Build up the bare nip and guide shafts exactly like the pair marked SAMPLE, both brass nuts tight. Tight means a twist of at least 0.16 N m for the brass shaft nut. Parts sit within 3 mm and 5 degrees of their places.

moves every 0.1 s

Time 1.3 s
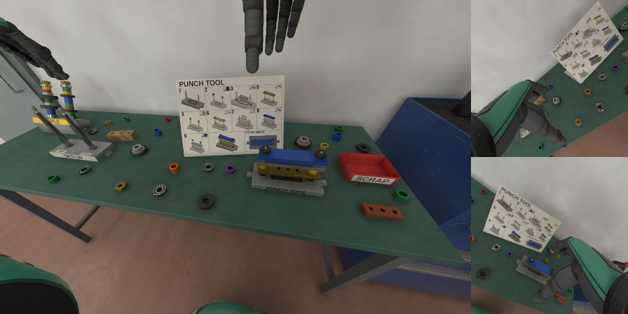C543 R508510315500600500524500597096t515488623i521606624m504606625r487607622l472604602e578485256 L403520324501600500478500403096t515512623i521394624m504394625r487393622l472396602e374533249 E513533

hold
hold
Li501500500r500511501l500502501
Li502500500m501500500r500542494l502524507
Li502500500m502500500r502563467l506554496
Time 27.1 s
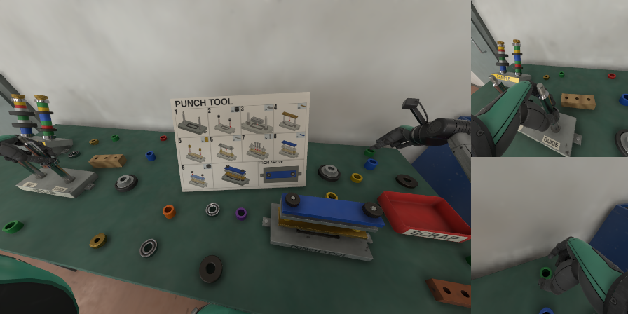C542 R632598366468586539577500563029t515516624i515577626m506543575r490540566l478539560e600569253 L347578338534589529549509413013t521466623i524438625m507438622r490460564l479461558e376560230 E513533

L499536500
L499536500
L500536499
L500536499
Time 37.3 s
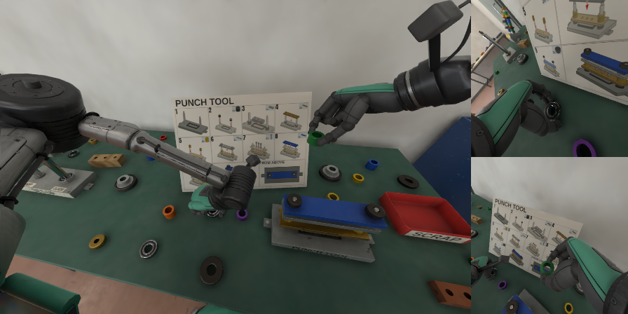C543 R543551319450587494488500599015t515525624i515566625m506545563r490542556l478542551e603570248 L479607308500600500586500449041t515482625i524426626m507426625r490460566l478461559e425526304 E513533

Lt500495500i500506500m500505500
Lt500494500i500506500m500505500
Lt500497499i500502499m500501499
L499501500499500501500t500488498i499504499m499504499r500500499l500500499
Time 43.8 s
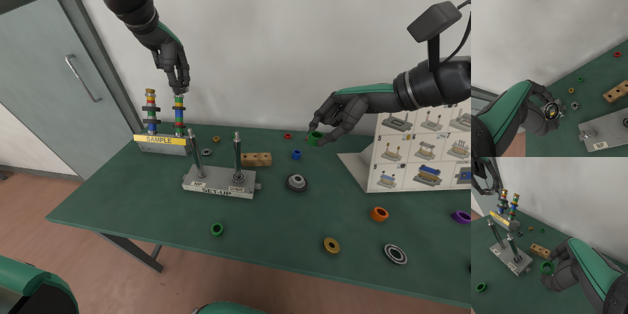C543 R543551319450587494488500599015t515525624i515566625m506545563r490542556l478542551e605570248 L464532353500600500494500400034t515479624i524431626m506430625r490457556l478458551e397509281 E513533

B494529501
B495525501
B496519500
B497514500
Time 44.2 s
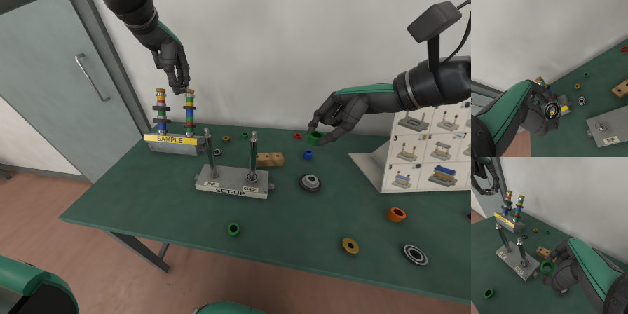C543 R543551319451587494488500599015t513526624i516566626m506545563r490543556l478542551e604570248 L464532353500600500494500400034t515479624i524431626m506430625r490457556l478458551e396509281 E513533

B498510500
B499506500
Rt503517496
hold
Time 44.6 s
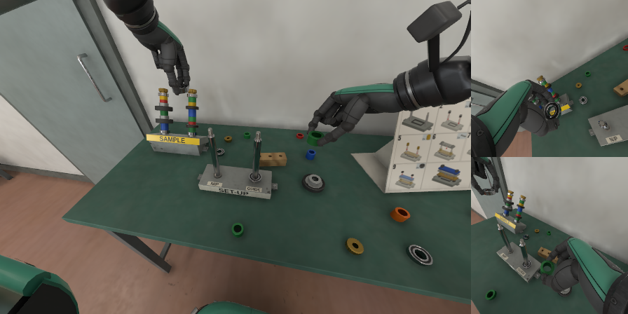C543 R543551319450587494488500599015t514526624i516567626m506545563r490543556l478542551e603570248 L464532353500600500494500400034t515479624i524431626m506430625r490457556l478458551e395509281 E513533

hold
hold
hold
R497499501
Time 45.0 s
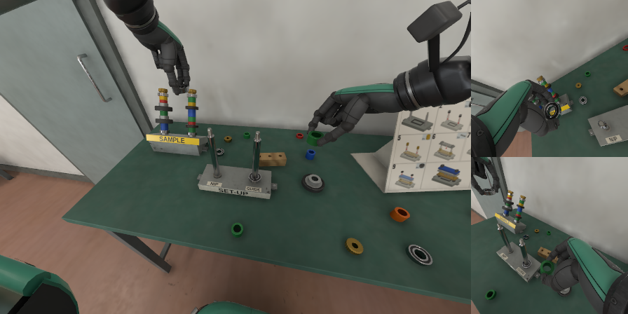C543 R543551319450587494488500599015t514526624i516567626m506545563r490543556l478542551e603570248 L464532353500600500494500400034t515479624i524431626m506430625r490457556l478458551e395509281 E513533

R487499508500499500500
R475498517
R463497525500498500500
R457497528501498500500
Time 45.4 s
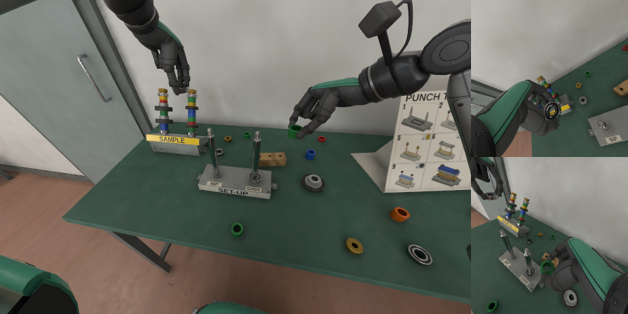C543 R532550327451587492486501599015t514526624i516567626m506545563r490543556l478542551e597568256 L464532353500600500494500400034t515479624i524431626m506430625r490457556l478458551e395509281 E513533

R461497525501498500500
R470498518t503517495 Lt503476494i498514496m500511497
R484498510
R495499503501500500500
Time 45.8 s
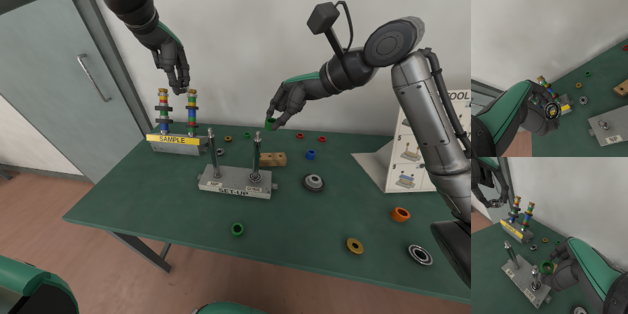C543 R521549333451587492484500599015t516526624i516567626m506545563r490543556l478542551e589565264 L464532353500600500494500400034t515479624i523431625m507430625r490457556l478458551e395509281 E513533

hold
hold
hold
hold
R489500498
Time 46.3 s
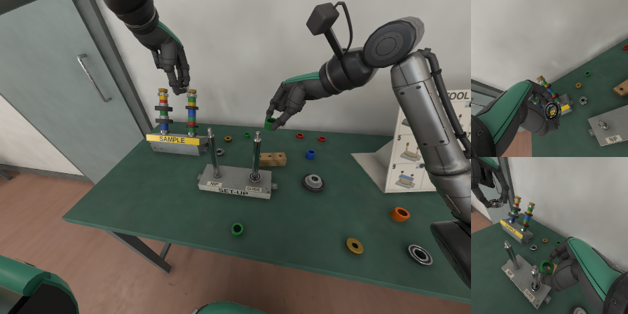C543 R521550333451587493484500599015t516526624i516567626m506545563r490543556l478542551e589565264 L464532353500600500494500400034t515479624i523431625m507430625r490457556l478458551e395509281 E513533

R479502497
R479505497
R486508498
R494513499
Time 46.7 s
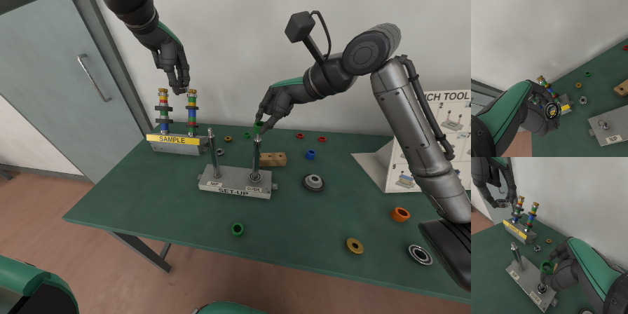C543 R514552333451587493484500599015t516526624i516567626m506545563r490543556l478542551e586567266 L464532353500600500494500400034t515479624i523431625m507430625r490457556l478458551e395509281 E513533

R498517499500500501500
R500519499
R501520500
R500529500
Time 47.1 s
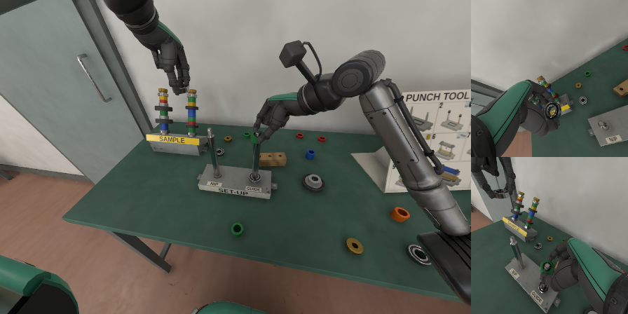C543 R513560332450587493484500599015t516526624i516567626m506545563r490543556l478542551e586571262 L464532353500600500494500400034t515479624i523431625m507430625r490457556l478458551e395509281 E513533

R500541500
R500550500
R500554500
R500553500
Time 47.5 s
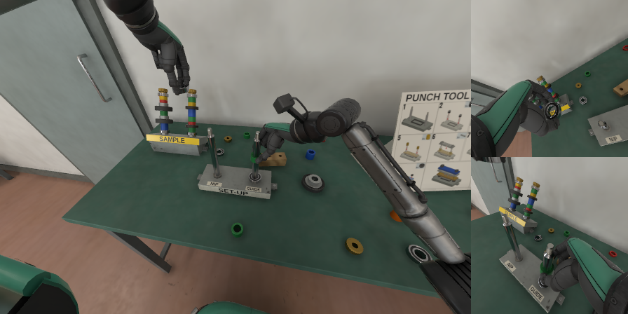C543 R513576332451587492484500599015t516526624i516566626m506545563r490543556l478542551e588580254 L464532353500600500494500400034t515479624i523431625m507430625r490457556l478458551e395509281 E513533

R500548500
R500534500
R500520501
R500509501
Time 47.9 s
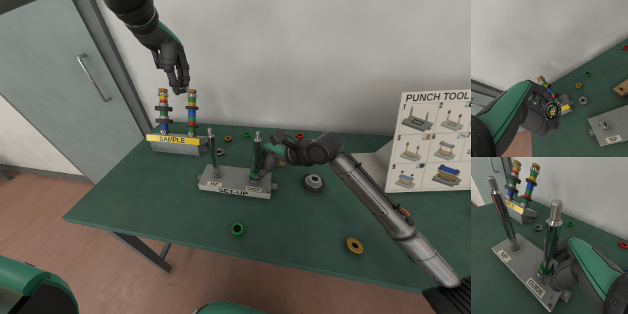C543 R513594332450587492484500599015t516526624i516566626m506545563r490543556l478542551e588585248 L464532353500600500494500400034t515479624i523431625m507430625r490457556l478458551e395509281 E513533

R500503500
hold
hold
R501500500t501509498i501492498 L505510493500505500500
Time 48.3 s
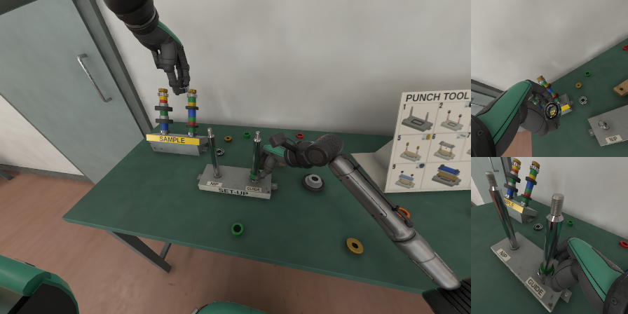C543 R513595332451587492484500599015t516525624i516566626m506545563r490543556l478542551e588586248 L464532353500600500494500400034t515479624i523431625m507430625r490457556l478458551e395509281 E513533

R503499501t500501500i500500501 L510522486500511500500
R514496503t500499500i500501500 L514531481500515500500
R527493506t499499500i500501500 L515534479500517500500
R539492512499503500500t499498499i500502499 L515531480500515500500
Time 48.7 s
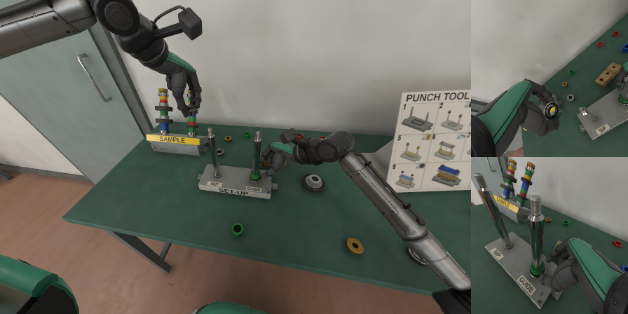C543 R521593334451587493485500599017t516524624i516567626m506545563r490543556l478542551e590585247 L470546345499600501472500404034t515479624i523431625m507430625r490457556l478458551e391515279 E513533

R546494519499505500500t499493500i499508500m500499505r500499504l500499501 L512523484499512500500
R548497525500508500500t499492500i499510499m500499506l501497503 L506512491499507499500
R546499528500509500500m500500506r500497504l501498506
R545501529500510500500t500498500m500500506r500499505l501499504
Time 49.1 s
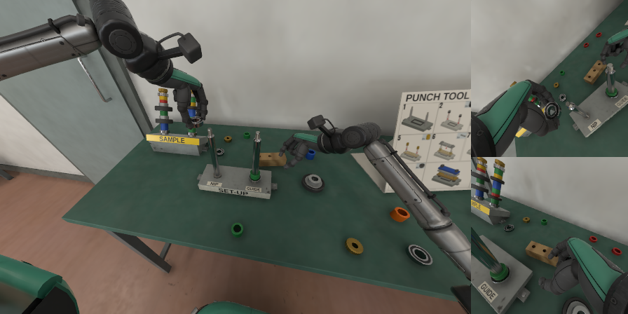C543 R541593345450587497496501600029t515516624i515577625m506545569r490540561l479540555e595581247 L472550341500600500464500407034t515479624i523431625m507430625r490457556l478458551e389518278 E513533

R545500529501510500500i500501500m500499505r500499505
R546501528501510500500m500499504r500500504l500500502
R546501528500510500500
R545501529500510499500l500500502
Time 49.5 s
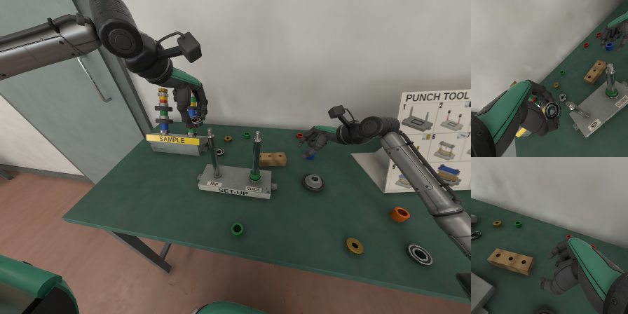C543 R560593357450586505510501599029t515517624i515578625m506543574r490540565l478540558e596577250 L472550341500600500464500407034t515479624i523431625m507430625r490457556l478458551e389518278 E513533

R542503527500509499500r500500501l500500502
R530510520500506500500
R517514512501504500500
R507511505
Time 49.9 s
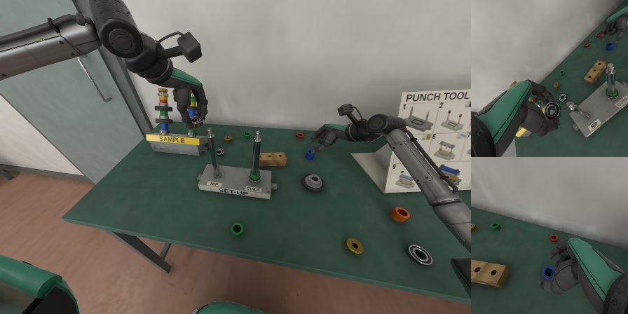C543 R571597365450586509518500598029t515517624i515578625m506543574r490540566l478540559e595574254 L472550341500600500464500407034t515479624i523431625m507430625r490457556l478458551e389518278 E513533

hold
R500500499l501499500
hold
hold
hold
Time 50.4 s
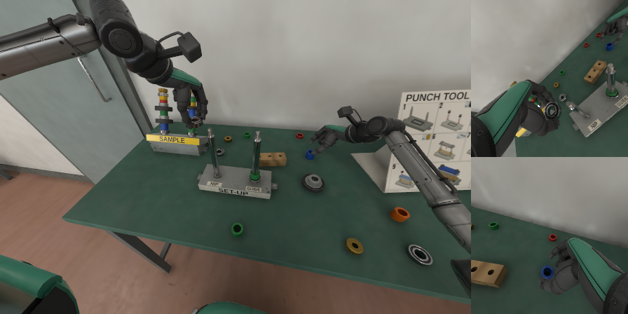C543 R572598365451587509518500598029t515517624i515578625m506543574r490540566l479539559e595575253 L472550341500600500464500407034t515479624i523431625m507430625r490457556l478458551e389518278 E513533

L510501497
L519501494e510490508
L522502493
L518502495
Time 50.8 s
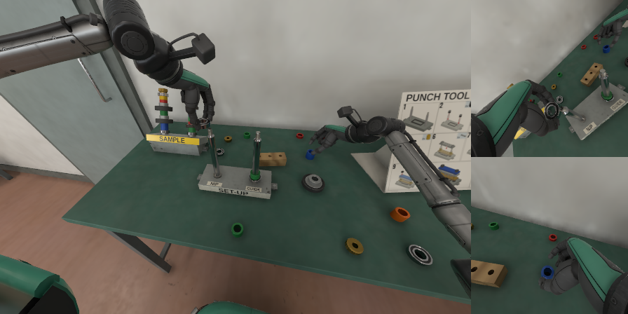C543 R572598365451587509518500598029t515517624i515578625m506543574r490540566l479539559e595575253 L478551340500600500464500407034t515479624i523431625m507430625r490457556l478458551e392515280 E513533

L511507497
L504511498501500500500
L501515499
L500514499
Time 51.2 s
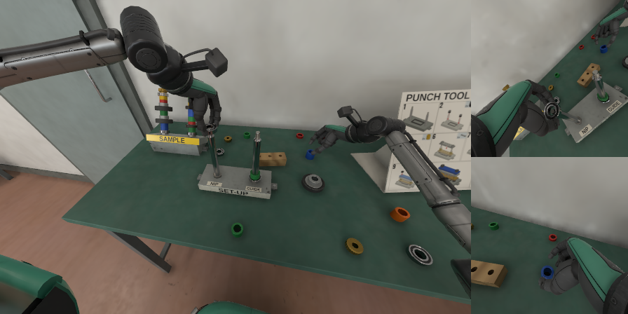C543 R572598365451587509518500598029t515517624i515578625m506543574r490540566l479539559e595575253 L481555339500600500464500407034t515479624i523431625m507430625r490457556l478458551e393516282 E513533

L500511500
L500508500
L500505500
hold
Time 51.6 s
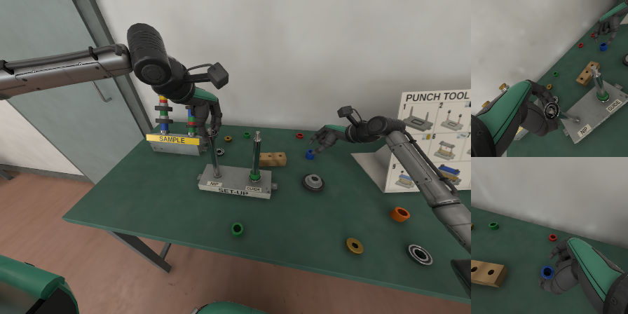C543 R572598365451587509518500598029t515517624i515578625m506543574r490540566l479539559e595575254 L481559339500600501464501407034t515479624i523431625m507430625r490457556l478458551e393517282 E513533

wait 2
L500501500t501488498i499507498m500506498
L500500500t500499500i500500501m500501500
L500497500t500501500i500499500m500499500
L500493499t500501500i500498500m500498500
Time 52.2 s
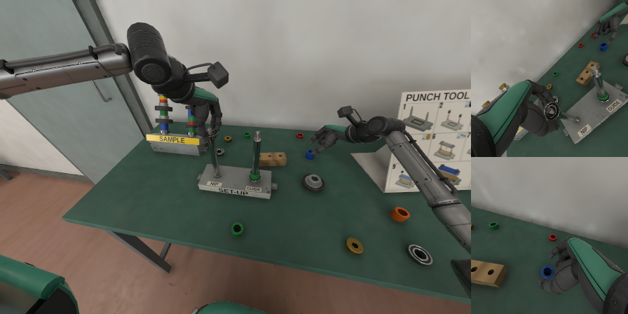C543 R572598365451587509518500598029t515517624i515578625m506543574r490540566l479539559e595575253 L481558339500600500464500407037t515481625i524430626m507429626r490457556l478458551e393517282 E513533

L500489499499500501500t500501500m500498500
L500488499497500501500t500502500i500498500m500497500
L500492499i500496500m500496500r500501502l500501501
Lt500501500m500497500r501504503l501502505
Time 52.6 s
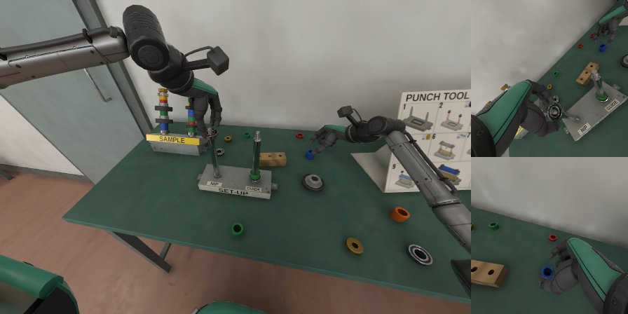C543 R572598365451587509518500598029t515517624i515578625m506543574r490540566l479539559e595575253 L481554338499600498464498407042t515483625i523427626m507425626r490457556l478459551e394515283 E513533

Lr500501505l500501504
Lt500499500r500501504l501502504
Lt500496500i500504500m500503500r500500507l501501505
Lt500490500i500509500m500509500
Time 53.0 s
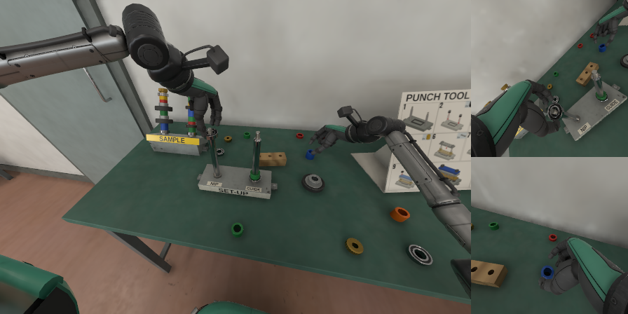C543 R572598365451587509518500598029t515517624i515578625m506543574r490540566l479539559e595575253 L481554338499600498464498407042t515482625i523425626m507424626r490460562l479461557e394515282 E513533

L500501499t500487500i500513500m500513500
Lt500498500i500502500m500501500
Lt500498499i500502499m500501499r500500499
Lt500496500i500503500m500504500r500500501
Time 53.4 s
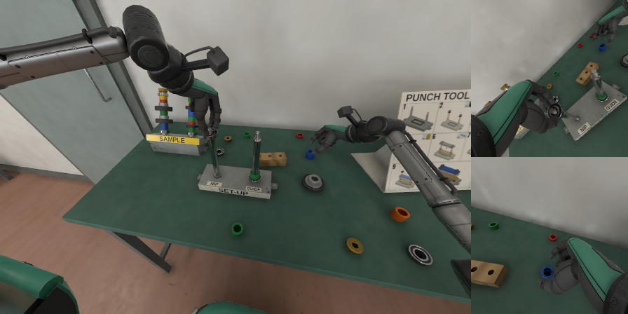C543 R572598365451587509518500598029t515517624i515578625m506543574r490540566l479539559e595575253 L481555338499600498464498407025t515474625i524434626m507432626r490460566l479461559e394515282 E513533

Lt500498500i500503500m500503500r499500500
Lr500500499l500500499
L500500500t500497500i500502500m500503500r500500501l500500501
L500503500t500498500i500501500m500502500r501500500l500499500
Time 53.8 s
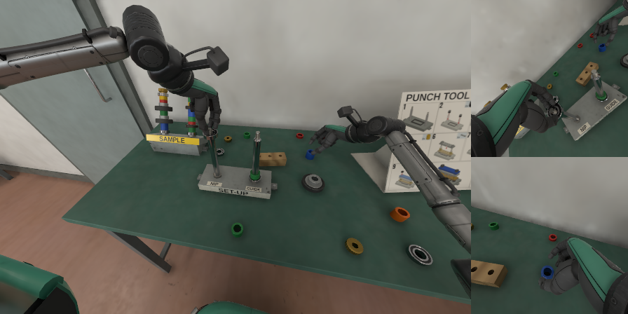C543 R572598365451587509518500598029t515517624i515578625m506543574r490540566l479539559e595575253 L481555338499600498464498407020t515471625i524437626m507436626r490460565l479461559e394515282 E513533

L500506500t500498500i500501500m500502500r500500501l500500501
L500507500t500499500m500501500
L500510500
L500513500t500498500
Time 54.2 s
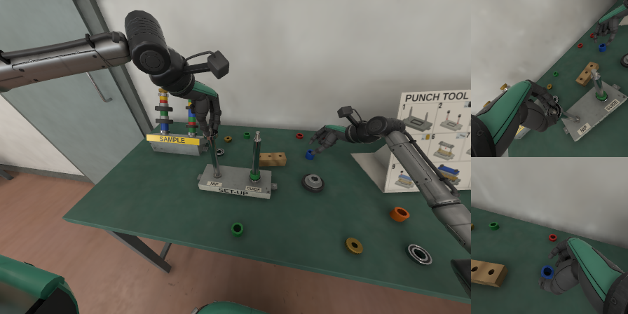C543 R572598365451587509518500598029t515517624i515578625m506543574r490540566l479539559e595575254 L481556339499600498464498407016t515470625i523439625m507438625r490460566l479461560e394516283 E513533

L499515500
L499515500m499500500
L499514500t500497499e501500500
L499512500t500497499
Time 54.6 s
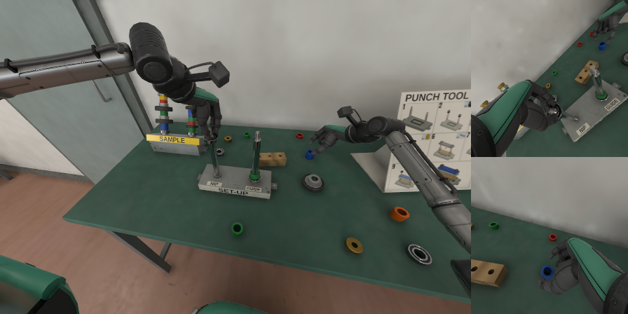C543 R572598365451587509518500598029t515517624i515578625m506543574r490540566l479539559e595575254 L481559339499600498464498407014t515469625i523439625m506439624r490460566l479461560e393517283 E513533

Li501499500m500499501
hold
Lm501499502
hold
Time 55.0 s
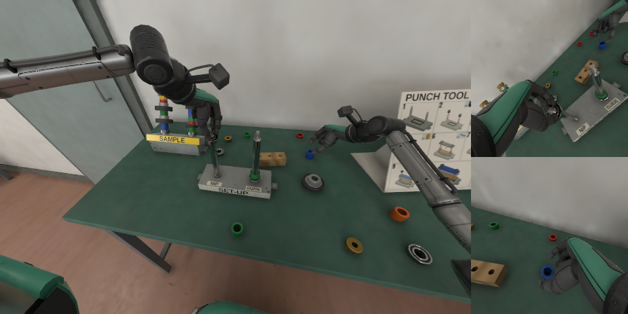C543 R572598365451587509518500598029t515517624i515578625m506543574r490540566l479539559e595575254 L481560339499600498464498407014t516468624i524439625m506439625r490460566l479461560e393516283 E513533

L500507500t499500500i500497501m500496502
L500509500t499501500i500496501
L500512500m500495502
Lt499502500
